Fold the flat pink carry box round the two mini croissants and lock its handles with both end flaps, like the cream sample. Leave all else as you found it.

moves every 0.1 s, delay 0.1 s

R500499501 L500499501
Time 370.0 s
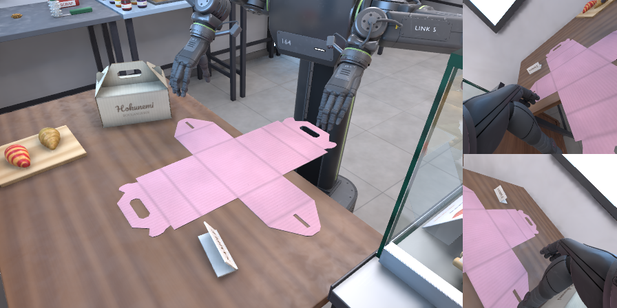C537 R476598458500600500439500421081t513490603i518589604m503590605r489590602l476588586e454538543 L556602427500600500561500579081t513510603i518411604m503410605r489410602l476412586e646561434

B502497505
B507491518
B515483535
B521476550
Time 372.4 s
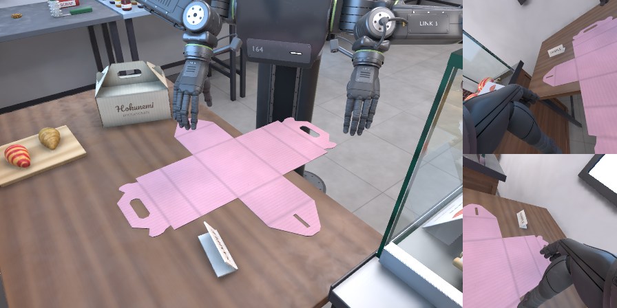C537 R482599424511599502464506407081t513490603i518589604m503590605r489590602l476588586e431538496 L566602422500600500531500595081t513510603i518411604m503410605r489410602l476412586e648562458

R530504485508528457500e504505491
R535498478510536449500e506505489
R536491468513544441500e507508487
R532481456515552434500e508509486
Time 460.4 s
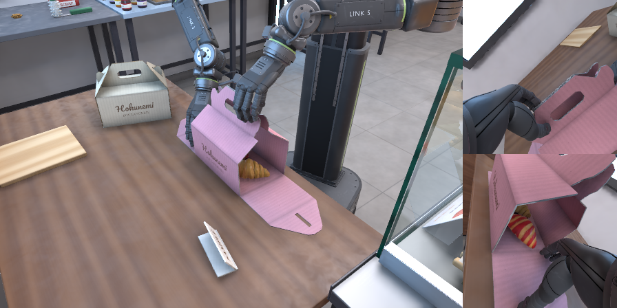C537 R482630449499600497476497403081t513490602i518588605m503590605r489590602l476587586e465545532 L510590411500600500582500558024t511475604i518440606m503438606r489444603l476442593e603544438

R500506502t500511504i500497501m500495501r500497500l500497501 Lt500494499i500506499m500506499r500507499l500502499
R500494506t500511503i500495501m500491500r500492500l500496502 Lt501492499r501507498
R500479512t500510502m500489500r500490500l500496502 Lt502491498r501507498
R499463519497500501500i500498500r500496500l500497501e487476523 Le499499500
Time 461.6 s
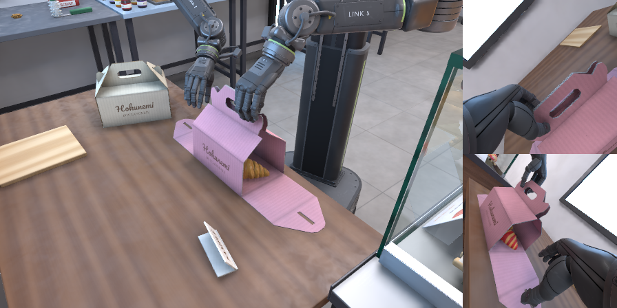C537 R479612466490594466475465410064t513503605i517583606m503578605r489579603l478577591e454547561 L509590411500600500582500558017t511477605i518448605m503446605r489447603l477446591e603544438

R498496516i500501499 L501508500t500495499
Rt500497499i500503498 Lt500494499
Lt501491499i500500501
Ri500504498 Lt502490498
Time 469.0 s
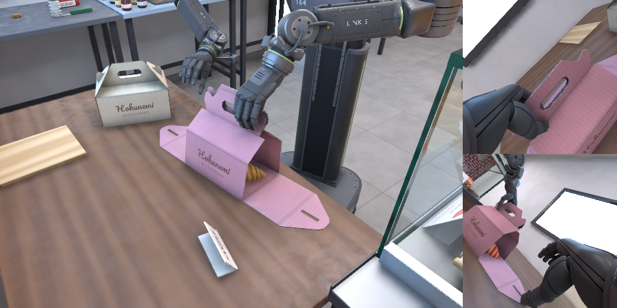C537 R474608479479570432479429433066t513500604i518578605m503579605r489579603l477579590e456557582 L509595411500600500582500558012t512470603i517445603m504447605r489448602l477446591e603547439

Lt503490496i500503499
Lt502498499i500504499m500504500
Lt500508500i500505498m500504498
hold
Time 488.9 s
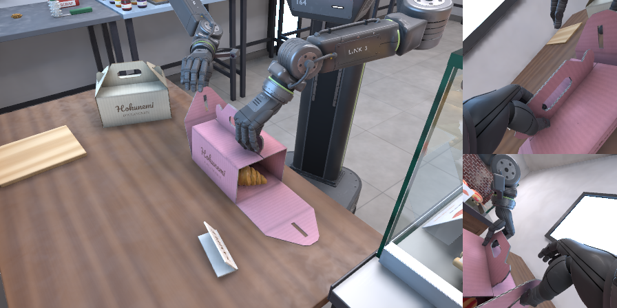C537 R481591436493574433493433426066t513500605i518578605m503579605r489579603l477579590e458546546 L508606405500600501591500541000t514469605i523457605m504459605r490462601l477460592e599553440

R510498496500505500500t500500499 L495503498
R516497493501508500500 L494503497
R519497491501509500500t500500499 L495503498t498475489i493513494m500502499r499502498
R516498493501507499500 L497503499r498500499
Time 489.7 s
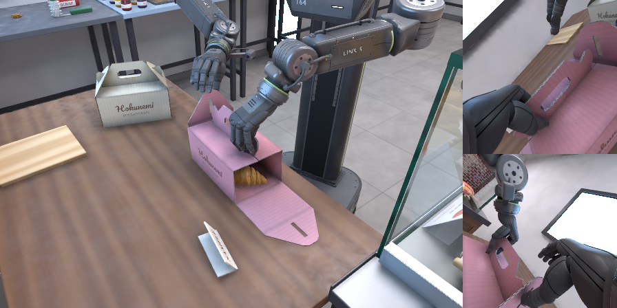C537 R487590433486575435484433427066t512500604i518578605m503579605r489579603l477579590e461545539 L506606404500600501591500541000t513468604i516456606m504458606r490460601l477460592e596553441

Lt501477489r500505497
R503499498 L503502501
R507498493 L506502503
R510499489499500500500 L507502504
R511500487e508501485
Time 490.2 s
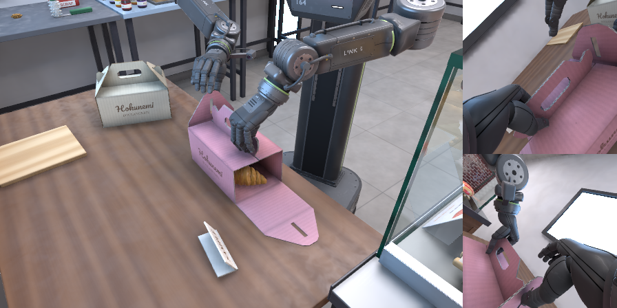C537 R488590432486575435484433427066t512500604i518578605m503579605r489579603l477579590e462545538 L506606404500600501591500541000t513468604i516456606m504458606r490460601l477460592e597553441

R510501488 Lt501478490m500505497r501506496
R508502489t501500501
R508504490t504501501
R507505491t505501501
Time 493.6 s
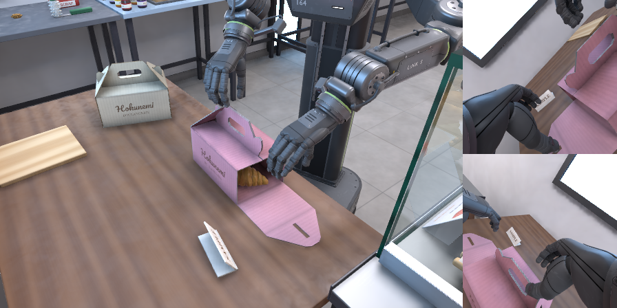C537 R500585416509599488438496422038t513514605i518564605m503565605r489565603l477567591e484529511 L528602381483598488587521546067t513501604i517421605m503421605r490421603l477420590e616556438

L523506496489494519500
L522506496489494519500
L522506497489494519500
R500499501 L522506497489494519500
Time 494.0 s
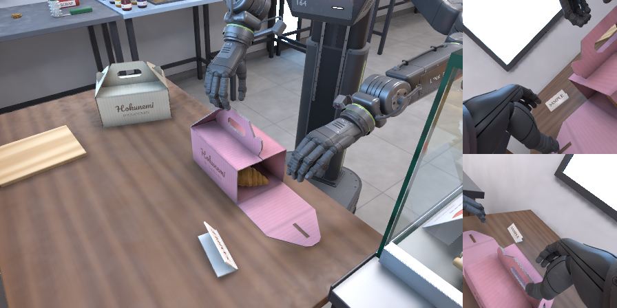C537 R500586416511599491436500423038t513514605i518564605m503565605r489565603l477567591e486530510 L535604378463589473576546547067t513501604i517421605m503421605r490421603l477420590e630562441

L522506496488494519500
L523506495488494518500
L521506495490494515500
L517506496492495512500
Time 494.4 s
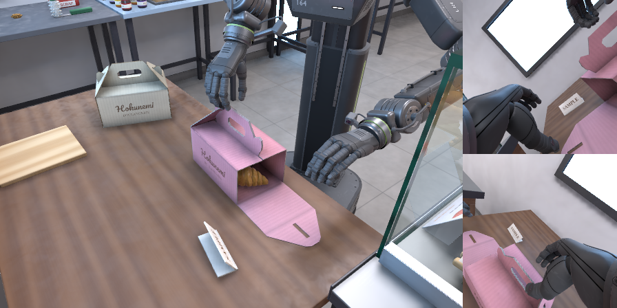C537 R500586416511599491436500423038t513514605i518564605m503565605r489565603l477567591e486530510 L542605375446574459560567544067t513501604i517421605m503421605r490421603l477420590e638577449

L510504498
L504502499498498504500
hold
hold
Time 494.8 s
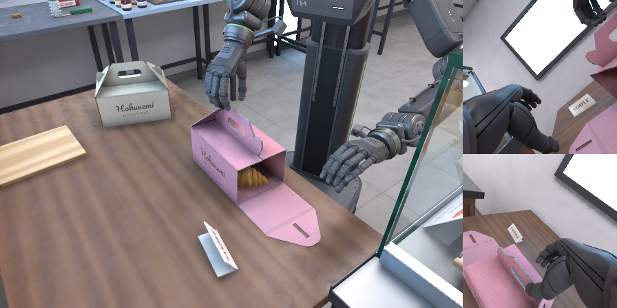C537 R500586416511599491436500423038t513514605i518564605m503565605r489565603l477567591e486530510 L546606374441565452550576541067t513501604i517421605m503421605r490421603l477420590e638585454

hold
L500499502
hold
R500499503
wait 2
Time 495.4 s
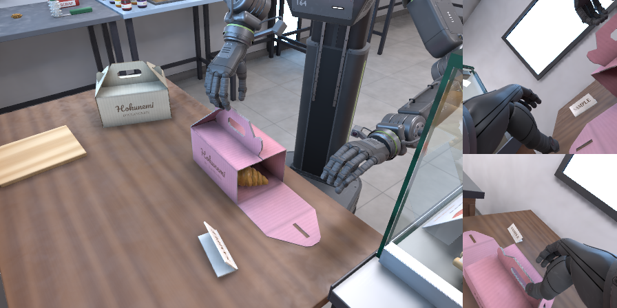C537 R500586416511599491436500423038t513514605i518564605m503565605r489565603l477567591e486530510 L547607374441564452549576541067t513501604i517421605m503421605r490421603l477420590e638585454

hold
R500501502t500501500r500499500l500499500
R501512501t500505500i500496500m500496500r500494500l500494500
R501522500
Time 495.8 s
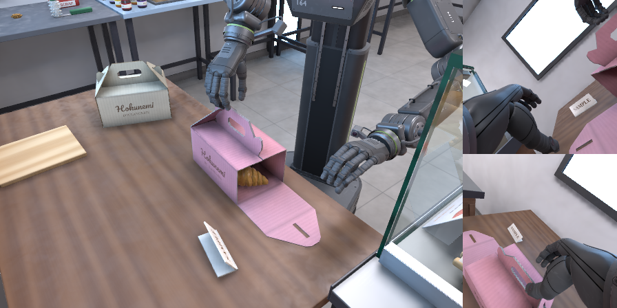C537 R500586416511599491436500423038t513514605i518564605m503565605r489565603l477566591e486530510 L547607374441564452549576541067t513501604i517421605m503421605r490421603l477420590e638585454

R501523500t500505500i500496500m500496500r500494500l500495500
R501515501t500504500i500496500m500496500r500494500l500495500
R500507502t500504500i500496500m500496500r500494500l500495500
R500502502t500504500i500496500m500496500r500494500l500495500
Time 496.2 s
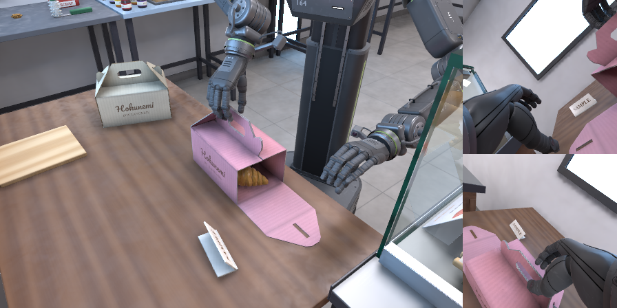C537 R501594416511599491436500423025t513520605i518558605m503559605r489556603l477558592e487535509 L547607374441564452549576541067t513501604i517421605m503421605r490421603l477420590e638585454

Rt500505500i500496500m500496500r500494499l500495500
Ri500496500m500496500r500494499l500496500
Rt500504500i500496500m500496500r500494500l500496500
Rt500505500i500496500m500496500r500495500l499496500
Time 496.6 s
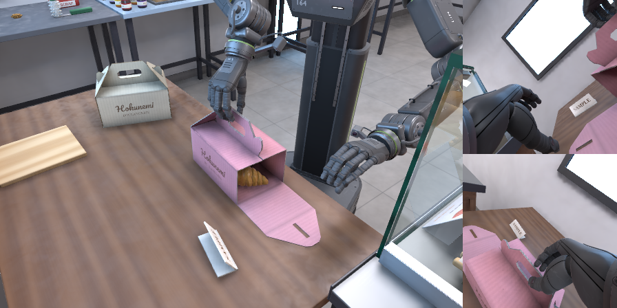C537 R501594416511599491436500423017t513525605i518554605m503554605r489549602l477553592e487535509 L547607374441564452549576541067t513501604i517421605m503421605r490421603l477420590e638585454

Rt500505500i500496500m500496500r500495500l499496500
Rt500505500i500496500m500496500r500495500l500495500
Rt500505500i500496500m500496500l500495500 L500500502
Rt500505500i500495500m500496500l500495500 L500503502
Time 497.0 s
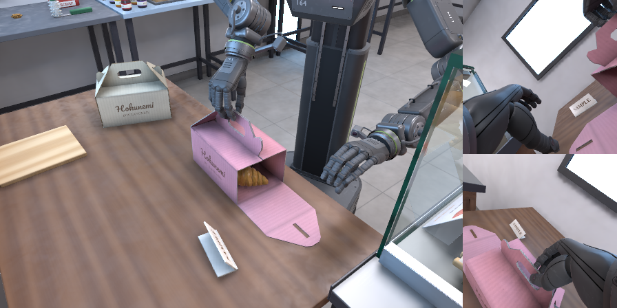C537 R501594416511599491436500423007t513530605i518549605m503550605r489543602l477548592e487535509 L547607374441564452549576541067t513501604i517421605m503421605r490421603l477420590e638585454

Rt499500500i500495500m500496500 L500515501
R499499502i500499500m500496500 L501527501499500500500
R498499503499501500500i500500499m500495500 L501527501
R497498505497501499500t500508498i500496499m500500499r500498500l500498500 L501519501
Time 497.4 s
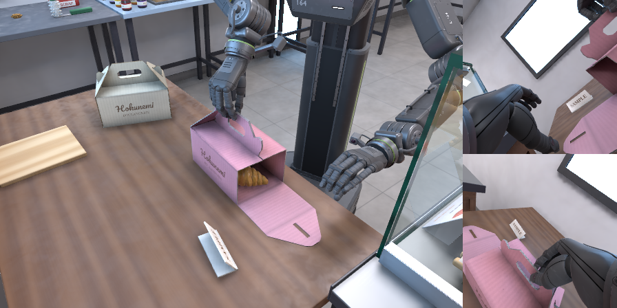C537 R501594416511599491436500423003t513530605i518547606m503544605r489542602l477544592e486535509 L547614373441564451549577541067t513501604i517421605m503421605r490421603l477420590e636587455

R495495510494500497500t501517494i499491497m500499498 L500509502
R492492514492500495500t502524490i499487495m500497497
R490491516491500493500t503524489i499485494m500494497r501496498e475496522
R490491517490500493500t503522490e475496524
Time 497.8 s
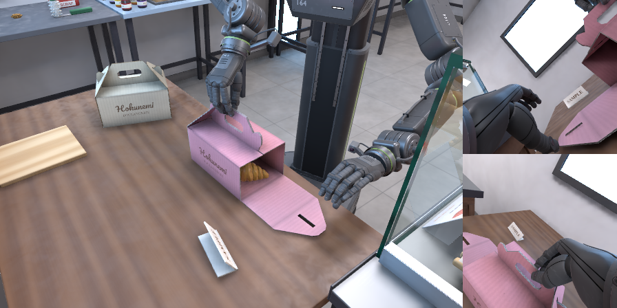C537 R499592418514598484436497423000t513534604i518546606m503545604r489541603l477542592e482534513 L547617373441564451549577541067t513501604i517421605m503421605r490421603l477420590e635588455

R490492517490500493500t502522490m501495498
R491494516491500494500
R494496511494500496500m501496498
hold
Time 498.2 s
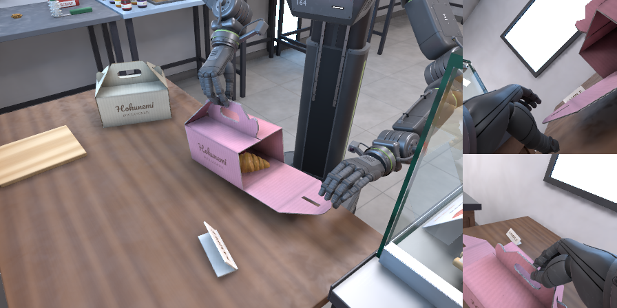C537 R496590423522594473435493424000t514533604i520546606m504544604r489541602l477542592e473533521 L547617373441564451549577541067t513501604i517421605m503421605r490421603l477420590e635588455

hold
hold
hold
hold
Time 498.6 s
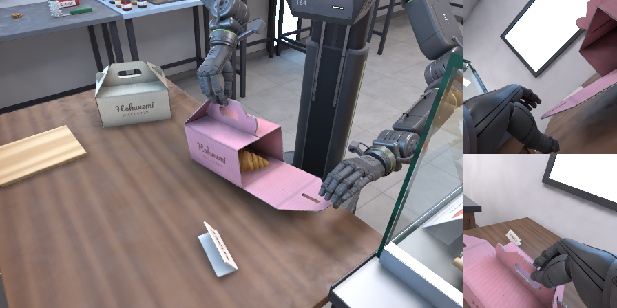C537 R495590424523593472435493424000t514533604i520546606m504544604r489541602l477542592e472534523 L547617373441564451549577541067t513501604i517421605m503421605r490421603l477420590e635588455

L499499502
Ri496485493r501496498
L499499502
hold
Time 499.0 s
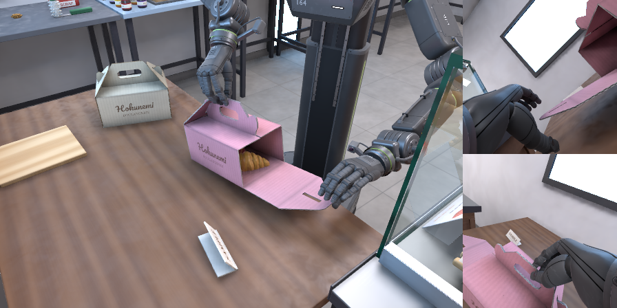C537 R495590424523593472435493424000t514533605i522545606m504544604r490541602l477542592e472534523 L547617373441564451549577541067t513501604i517421605m503421605r490421603l477420590e635588455

Rm500497499
hold
hold
hold
R500499504500504499500t501525489i493486493r501494497 L499499512500499499500
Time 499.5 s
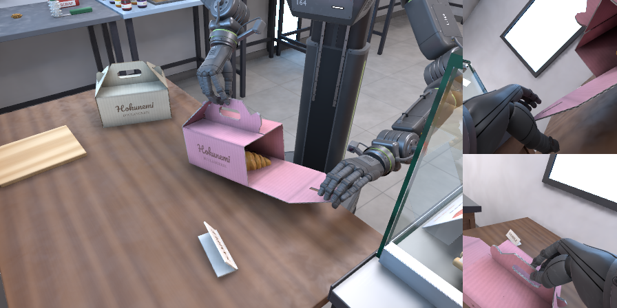C537 R495590424523593472435493424000t514532605i523543605m504543604r490542603l477542592e472534523 L547617374441564451549577541067t513501604i517421605m503421605r490421603l477420590e635588455

R500499506499507499500 L499498519500497499500
R501498507499510500500 L500499518
R501498507500511500500
R501498506500511500500
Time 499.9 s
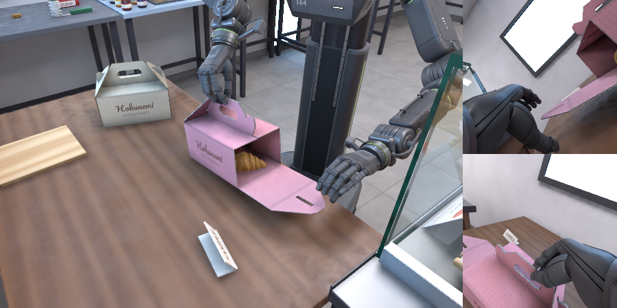C537 R495590425521593470430493428000t514533605i519545606m504543604r490540602l477542592e472534523 L546617378442565450549576542067t513501604i517421605m503421605r490421603l477420590e636593460

R501499506500510500500
R501499505500507500500
L500498502
hold
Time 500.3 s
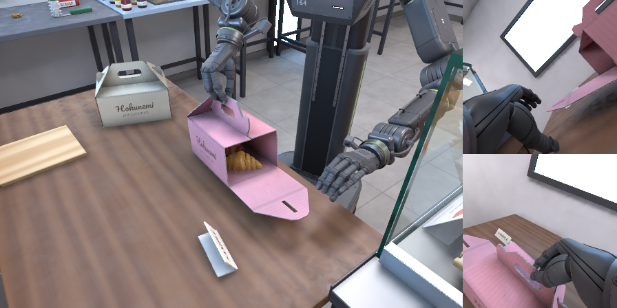C537 R496590426517593468422493437000t514533605i519545606m504543604r490540602l477542592e472534522 L546617378443565450549576542067t513501604i517421605m503421605r490421603l477420590e636593461

hold
hold
hold
R498502504498500499500
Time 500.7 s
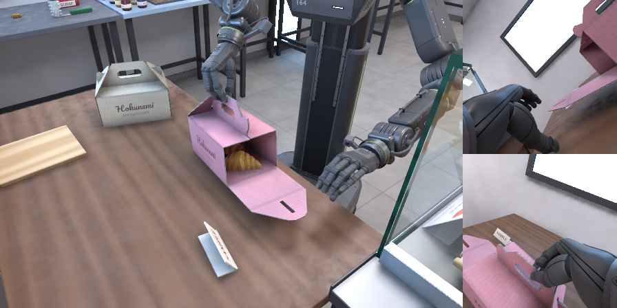C537 R496590427517593468422493438000t514533605i519545606m504543604r490540602l477542592e473534522 L547616378443565450549576542067t513501604i517421605m503421605r490421603l477420590e636593461

R497504507496500498500
hold
hold
hold
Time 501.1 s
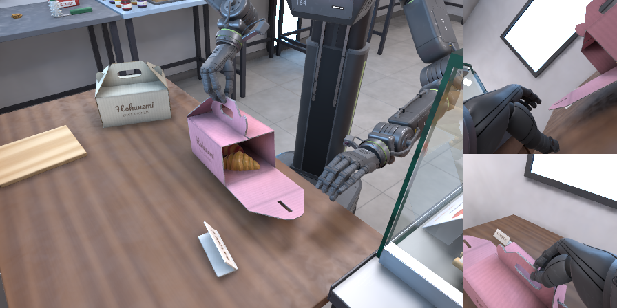C537 R495591428519592465422492438000t514533605i519545606m504543604r490540602l477542592e471535524 L546616378443565450549576542067t513501604i517421605m503421605r490421603l477420590e636593461

hold
hold
Ri498484492m500499499r501497498
L493500499500502500500
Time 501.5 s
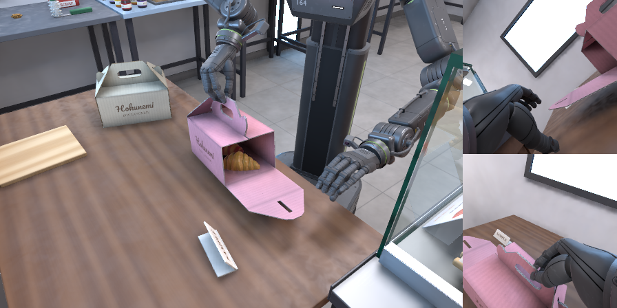C537 R495591428519592465422492438000t514533605i519545606m504543604r490540602l477542592e471535524 L547617378443565450549576542067t513501604i517421605m503421605r490421603l477420590e636593461

L481503494500505501500
Rt501522489i501485493m500498499r500499499 L471504488500508501500
L466505484500509501500
Rr500501500 L465503481500508500500
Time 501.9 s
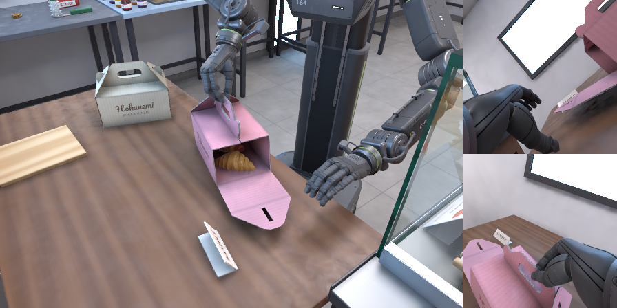C537 R495591428519592465422492438000t513534604i514547606m503544604r490539601l477542592e471535524 L539618376439564454551577539067t513501604i517421605m503421605r490421603l477420590e631589456

R500499502 L465501480
R500499502500500500500 L467491483500505498500
R501500500502500501500 L472479490501506496500
R502501498504500502500 L477466499502510495500
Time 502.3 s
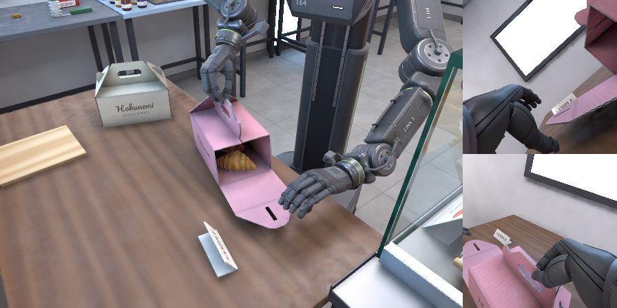C537 R495591428519592465422493438000t512535604i514547606m503544604r490540601l477542592e471535524 L527618369436564459554576535067t513501604i517421605m503421605r490421603l477420590e613580448

R503502495507500503500t502521490i503483492e513494486 L483459510502513495500
R504503494509500504500 L487458519502516496500
R504503493509501504500 L488462525502518496500
R505504493509501504500r499500500 L487467529502519496500
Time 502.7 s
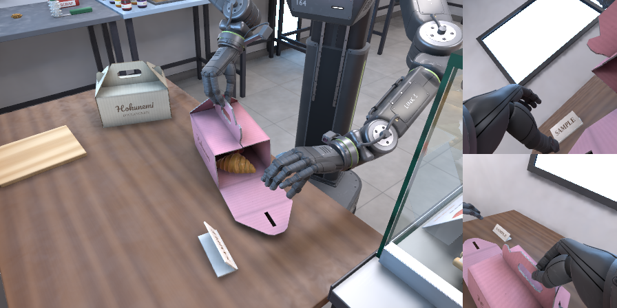C537 R496592426515595473422495438000t512535604i514547605m503544604r490540601l477542592e474533520 L521605372434569470563573527067t513501604i517421605m503421605r490421603l477420590e611568442

R504503494508501504500 L485471532502519496500
R503503495508500503500 L483474535501519496500
R503502497506500502500 L481477538501518496500
R503501497505500502500 L483482534501515497500
